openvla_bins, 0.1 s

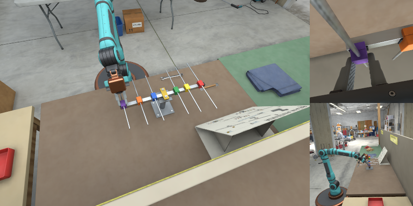R -161 -3 720, 23 95 18, 94 -27 19, 24. Camera 788, 3 -52 -85

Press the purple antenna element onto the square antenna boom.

128 129 129 128 128 128 0
